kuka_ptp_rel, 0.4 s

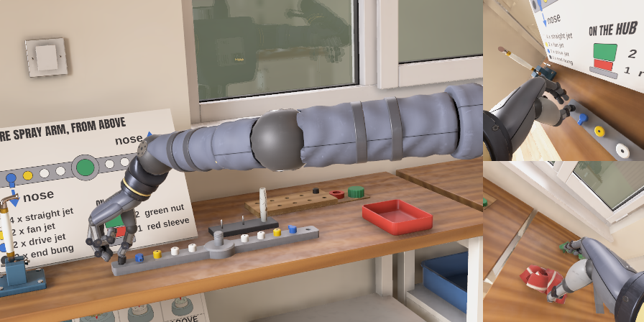R joints 87 40 -62 108 -118 98 -122, 556 -161 1052, 0 1 -100, 100 0 0, 96, tips 15 -12 123, 21 106 124, 4 106 125, -13 107 122, -28 104 102. L joints 72 80 -86 50 68 -52 53, 437 808 842, 1 -2 -100, -31 -95 1, 11, tips 18 -40 121, 23 -66 125, 6 -65 125, -10 -41 66, -21 -39 59. Torso joints 617. Base. Camera -806 761 1314, 96 -16 -24, -18 -98 -6

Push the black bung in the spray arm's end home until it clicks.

R: PTP_REL {A1 0.33, A2 -1.18, A3 -0.45, A4 -0.99, A5 -0.33, A6 0.28, A7 0.03}
L: PTP_REL {A1 -0.13, A2 0.22, A3 -0.14, A4 0.53, A5 -0.77, A6 0.55, A7 0.97}
L: GRIP(13.7)
L: SET_thumb({thumb_x -2.4, thumb_y 8.2, thumb_z 3.8})
